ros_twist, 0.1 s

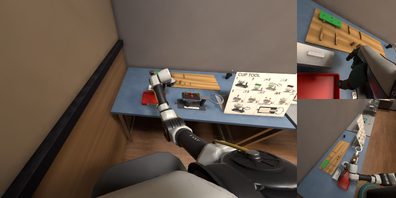R 606 -311 87, 0 0 -100, 70 -71 0, 43, tips 15 7 125, 15 85 125, 6 44 74, -10 40 66, -21 39 60. Base. Head -15 50. Camera 67 -23 663, 62 -17 -77, -26 -97 0

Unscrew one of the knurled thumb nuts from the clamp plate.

twist: {linear: {x: -0.080, y: -0.064, z: 0.058}, angular: {x: 0.01, y: 0.02, z: -0.45}}
gripper: {position: 0.028}
thumb: {thumb_x: 0.001, thumb_y: 0.031, thumb_z: 0.000}
index: {index_x: 0.000, index_y: -0.031, index_z: -0.001}
middle: {middle_x: 0.000, middle_y: 0.000, middle_z: 0.000}
ring: {ring_x: 0.000, ring_y: 0.000, ring_z: 0.000}
little: {little_x: 0.000, little_y: 0.000, little_z: 0.000}
cmd_vel: {linear: {x: 0.000, y: 0.000}, angular: {z: 0.00}}
head: {pan: 0.00, tilt: 0.00}
